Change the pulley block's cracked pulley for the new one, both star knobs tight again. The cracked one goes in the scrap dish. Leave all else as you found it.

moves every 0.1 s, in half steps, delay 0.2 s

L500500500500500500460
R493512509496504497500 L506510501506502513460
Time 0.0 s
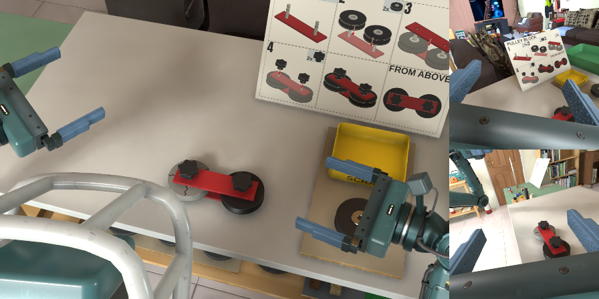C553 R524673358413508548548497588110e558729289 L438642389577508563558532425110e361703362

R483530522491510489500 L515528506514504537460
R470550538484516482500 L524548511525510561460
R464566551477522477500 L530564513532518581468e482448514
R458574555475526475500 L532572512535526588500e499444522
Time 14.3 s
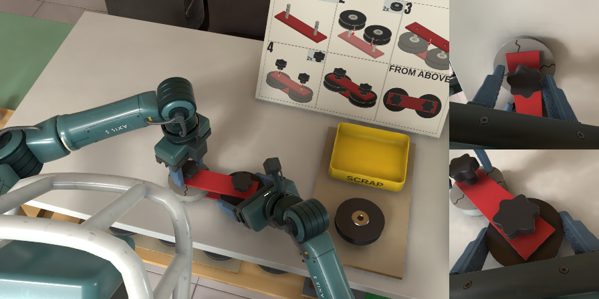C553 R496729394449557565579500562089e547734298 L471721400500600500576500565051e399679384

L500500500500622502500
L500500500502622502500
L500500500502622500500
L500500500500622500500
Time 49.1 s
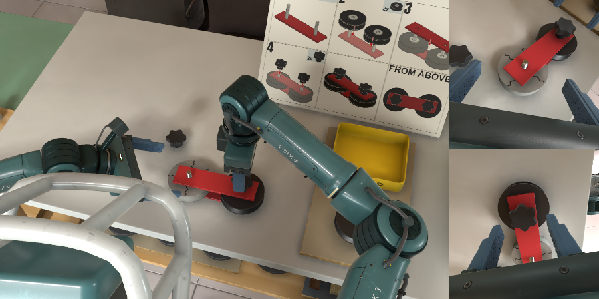C553 R498712392500600500472500404058e550674341 L464718398578557525531500405110e349687360

hold
hold
R502522500500500500497 L523526505500500500496
R502542500500498500497 L544552511
R502550500 L550558514
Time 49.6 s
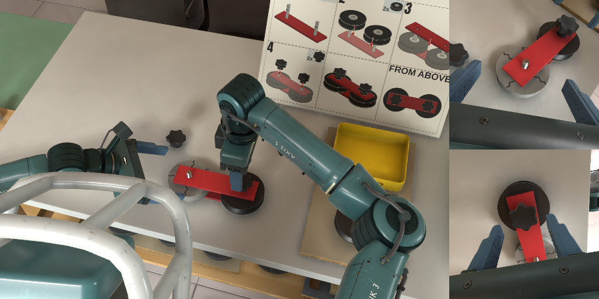C553 R498712392500600500471500404058e550675341 L464719398578557525531500405110e351689361

R500540500 L540540513
R498522500 L523520507
R500508500 L508508503
hold
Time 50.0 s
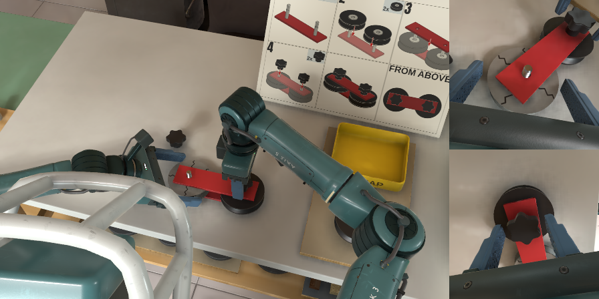C553 R498721392500600500472500404055e550679340 L474729401578557525531500405106e359695365

R500500500500500500474 L500500500500500500475
hold
R500500500
hold
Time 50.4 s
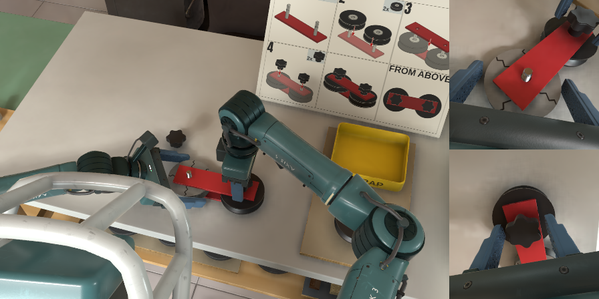C553 R498722392500600500472500404047e550679340 L474729401578557525531500405099e359696365

hold
hold
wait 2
R500500500500486500500
R500500500500466500500
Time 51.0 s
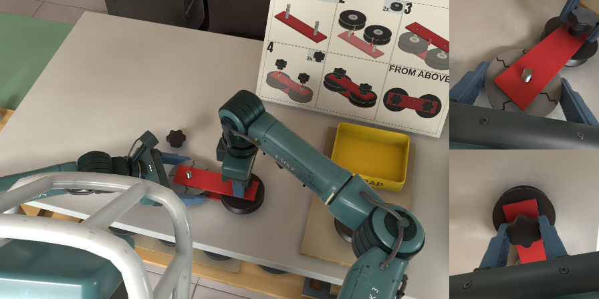C553 R498722392500600500472500404038e550679340 L474729401578557525531500405089e359696365

R500500500502442500500
R500500500502424500500
R500500500502404500500
R500500500502390500500
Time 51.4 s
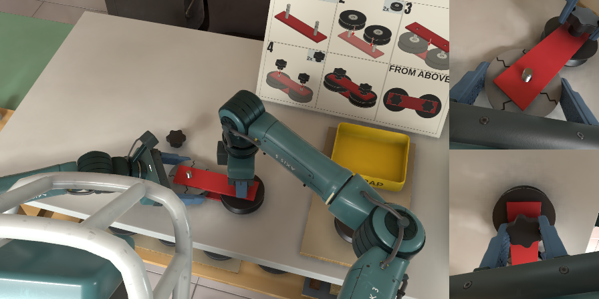C553 R498722392500600500507500400038e551678340 L474729401578557525531500405089e359696365

R500500500502384500500
R500500500502382500500
R500500500502382500500
R500500500502380500500
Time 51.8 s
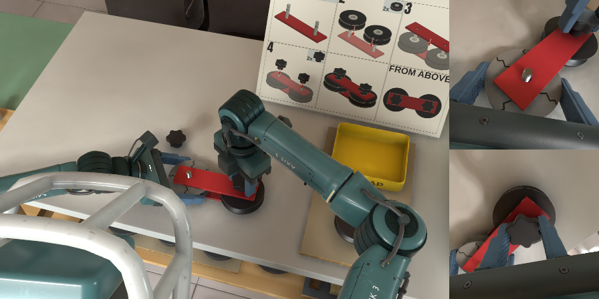C553 R498721392500600499577500436038e551676340 L474729401578557525531500405089e359696365

R500500500502382500500
R500500500502382502500
R500500500502382502500
R500500500502382502500
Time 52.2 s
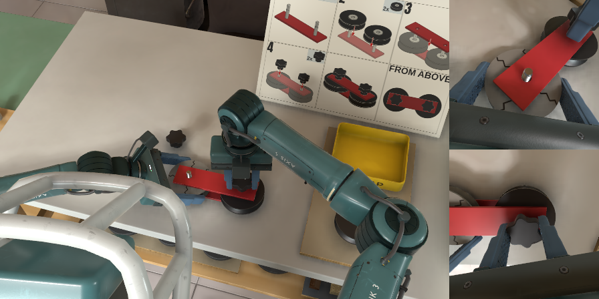C553 R498721392500600499599500516038e551675340 L474729401578557525531500405089e359696365

R500500500502382502500
R500500500502380502500
R500500500502380502500
R500500500502382502500
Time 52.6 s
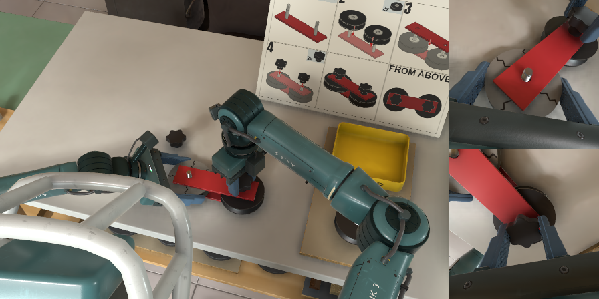C553 R498721392501600499554500584038e551674340 L474729401578557525531500405089e359696365

R500500500502382502500
R500500500502384502500
R500500500500382502500
R500500500500380502500
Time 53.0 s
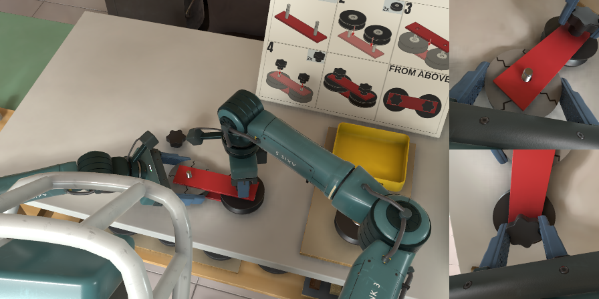C553 R498721392500600500473500596038e551673340 L474729401578557525531500405089e359696365

R500500500502382502500
R500500500500382502500
R500500500500382500500
R500500500502382500500
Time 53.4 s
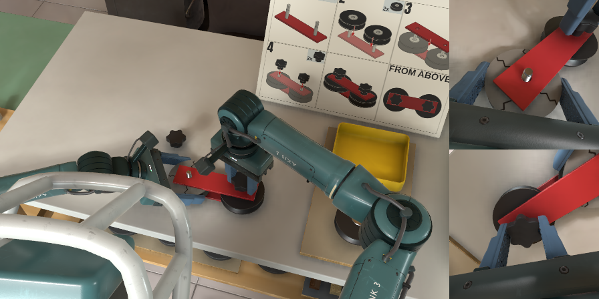C553 R498721392500600500410500543038e551672340 L474729401578557525531500405089e359696365

R500500500500382500500
R500500500500390500500
R500500500500430500500
R500500500500472500500
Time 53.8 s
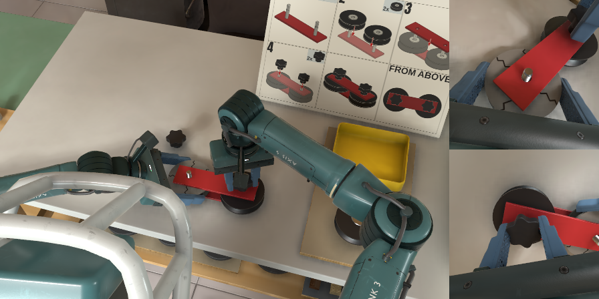C553 R498721392500600500407500463038e552671340 L474729401578557525531500405089e359696365

hold
hold
R500500500500500502513
hold
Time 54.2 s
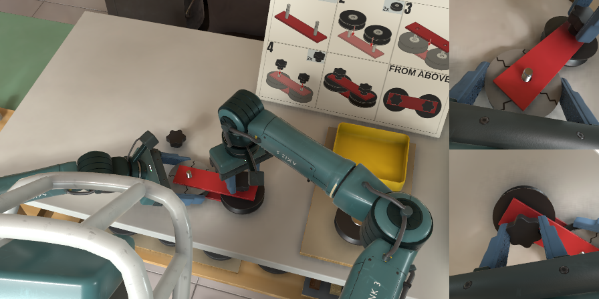C553 R498721392500600500412500452038e551671340 L474729401578557525531500405089e359696365

hold
hold
R500500500500508500500
R500500500500548500500
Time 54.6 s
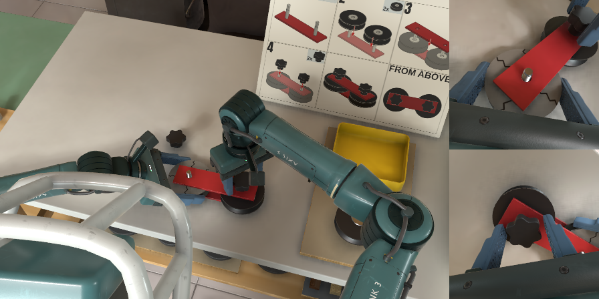C553 R498721392499600500412499452051e552671340 L474729401578557525531500405089e359696365

R500500500500594500500
R500500500500618500500
R500500500498620500500
R500500500498622500500
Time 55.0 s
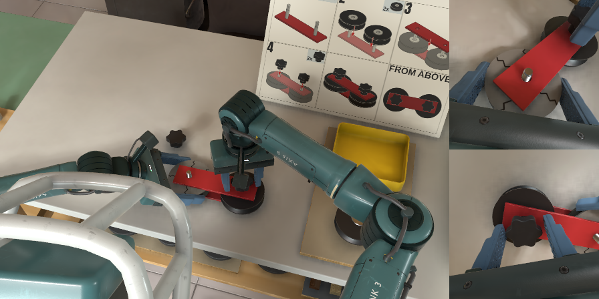C553 R498721392500600500400500505051e552671340 L474729401578557525531500405089e359696365

R500500500500622500500
R500500500500624500500
R500500498500622502500
R500500500500622502500
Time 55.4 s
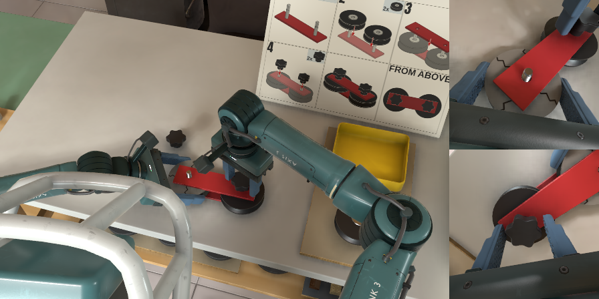C553 R498721392500600500440500580051e551672340 L474729401578557525531500405089e359696365

R500500500500622500500
R500500500498624500500
R500500500498624502500
R500500500500622502500
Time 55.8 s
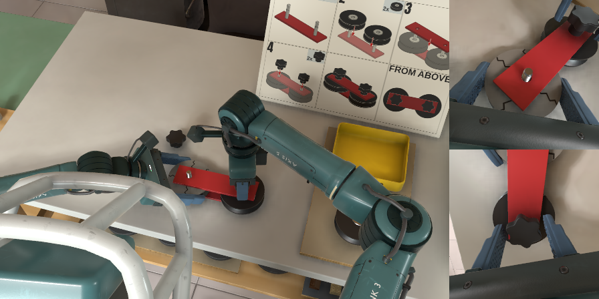C553 R498721392500600500524500597051e551673340 L474729401578557525531500405089e359696365

R500500500500622500500
R500500500500622500500
R500500500500622500500
R500500500498622500500
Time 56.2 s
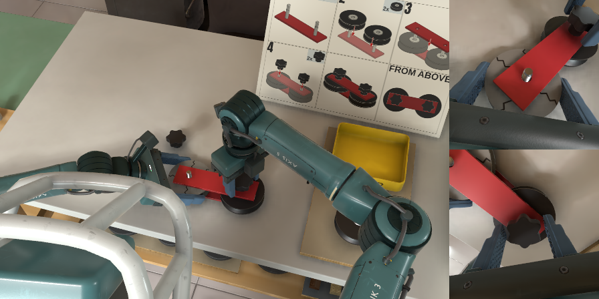C553 R498721392500600500590500544051e551674340 L474729401578557525531500405089e359696365

R500500500498622500500
R500500500500622500500
R500500498500624500500
R500500500500624502500
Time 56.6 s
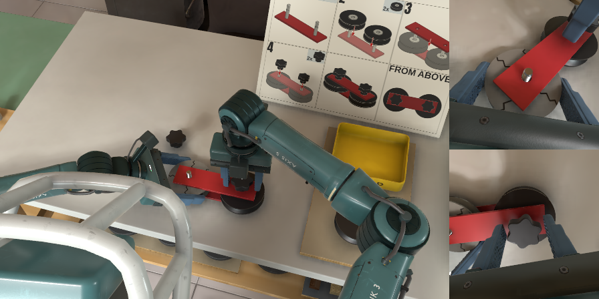C553 R498721392500600500592500460051e551675340 L474729401578557525531500405089e359696365

R500500500500624502500
R500500500498622500500e496514500
R500500500498614500483
R500500500500572500500
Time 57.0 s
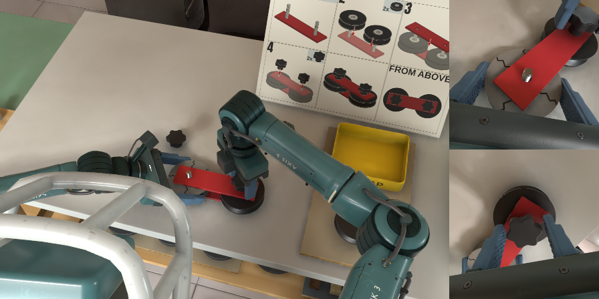C553 R498721392500600500527500404051e551677340 L474729401578557525531500405089e359696365

R500500500500530500500
hold
R500500500500492500500
R500500500500450500500
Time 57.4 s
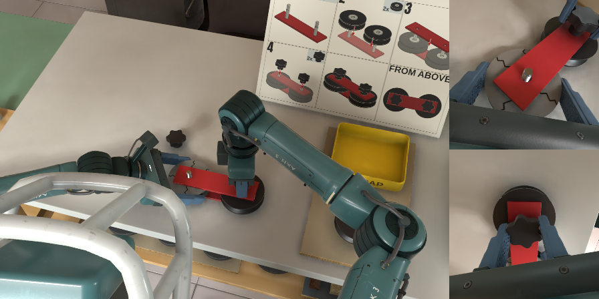C553 R498721392500600500494500400039e551678340 L474729401578557525531500405089e359696365

R500500500500406500495
R500500500500382500500
R500500500500378500500
R500500500502376500500
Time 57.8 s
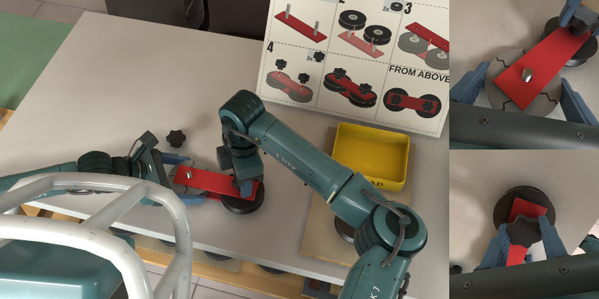C553 R498721392500600500547500412038e551677340 L474729401578557525531500405089e359696365

R500500500502376500500
R500500500502378498500
R500500500502378500500
R500500500502378500500
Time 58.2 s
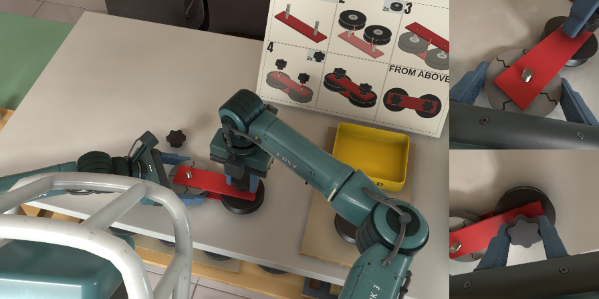C553 R498721392500600500598500480038e551675340 L474729401578557525531500405089e359696365

R500500500502378500500
R500500500502376500500
R500500500502378500500
R500500500502376500500
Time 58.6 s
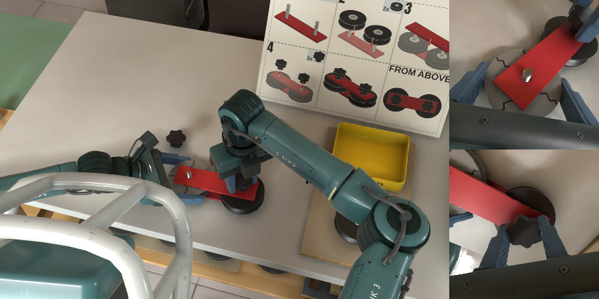C553 R498721392500600500578500562038e551674340 L474729401578557525531500405089e359696365

R500500500502378500500
R500500500502378500500
R500500500502378500500
R500500500502376500500
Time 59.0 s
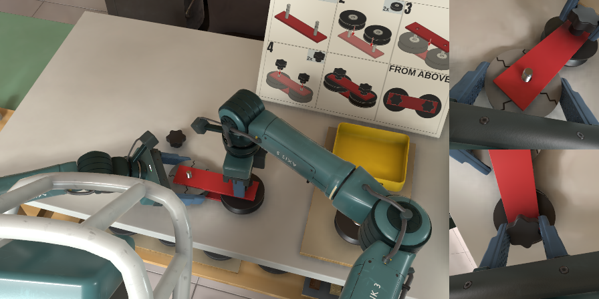C553 R498721392500600500503500600038e551673340 L474729401578557525531500405089e359696365

R500500500502376500500
R500500500502378500500
R500500500502378500500
R500500500502376500500
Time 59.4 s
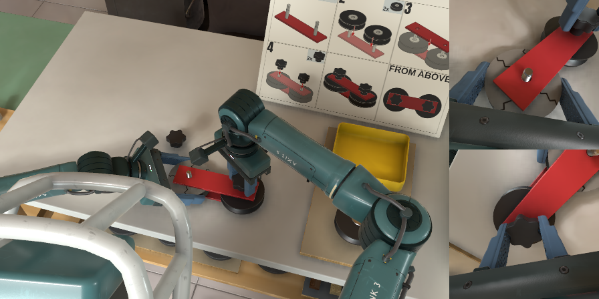C553 R498721392500600499425501566038e551672340 L474729401578557525531500405089e359696365

R500500500502376500500
R500500500502376502500
R500500500502386502500
R500500500502426500500
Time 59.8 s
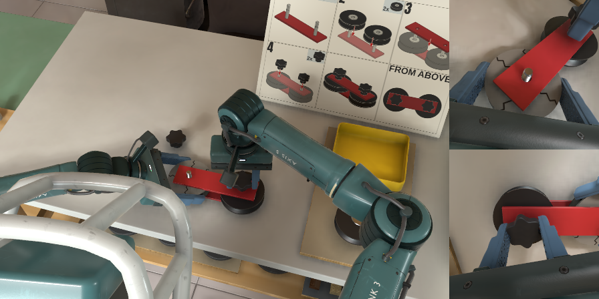C553 R498721392500600499401500484038e551671340 L474729401578557525531500405089e359696365

R500500500500472500500
hold
hold
R500500500502500500513
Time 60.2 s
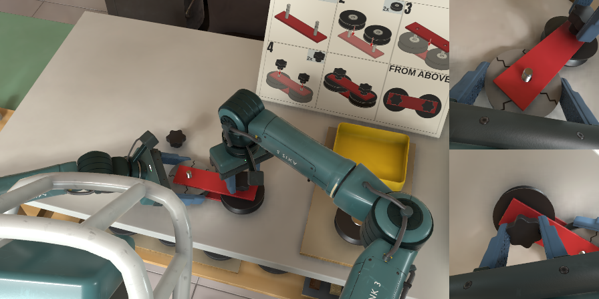C553 R498721392500600500412500453038e552671340 L474729401578557525531500405089e359696365

hold
R500500500500500500500
hold
R500500500500508500500
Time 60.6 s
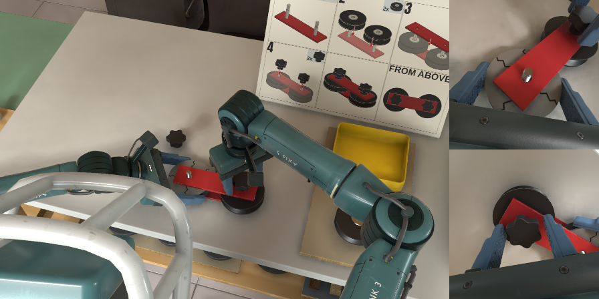C553 R498721392500600500412500453051e552671340 L474729401578557525531500405089e359696365

R500500500500548500500
R500500500500594502500
R500500500500618502500
R500500500498622500500
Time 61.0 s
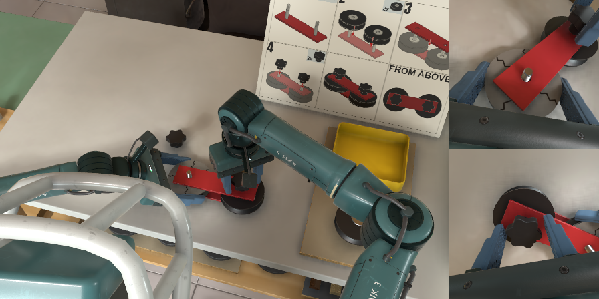C553 R498721392500600500401500485051e552671340 L474729401578557525531500405089e359696365

R500500500498622500500
R500500500500622502500
R500500500500622502500
R500500500500622500500
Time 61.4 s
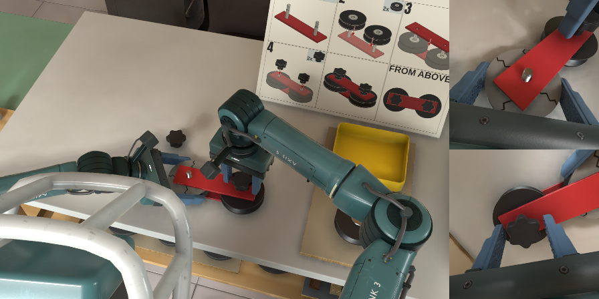C553 R498721392500600500425500566051e552672340 L474729401578557525531500405089e359696365

R500500500498624500500
R500500500498624500500
R500500500500622502500
R500500500500622500500
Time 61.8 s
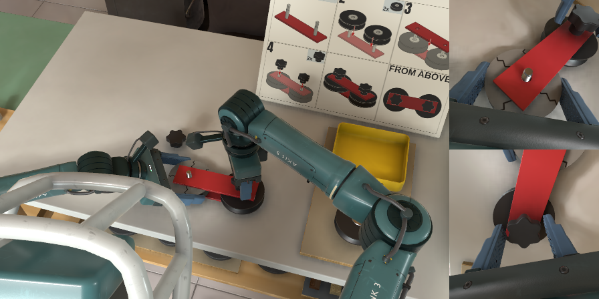C553 R498721392500600500503500600051e551673340 L474729401578557525531500405089e359696365

R500500500500622500500
R500500500500624500500
R500500500500622502500
R500500500500622502500
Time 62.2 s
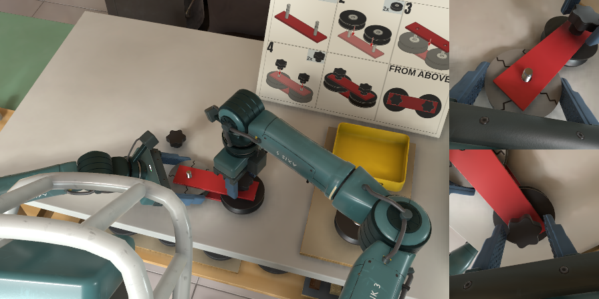C553 R498721392500600500579500562051e551673340 L474729401578557525531500405089e359696365

R500500500498622500500
R500500500498622500500
R500500500498622500500
R500500500500622500500
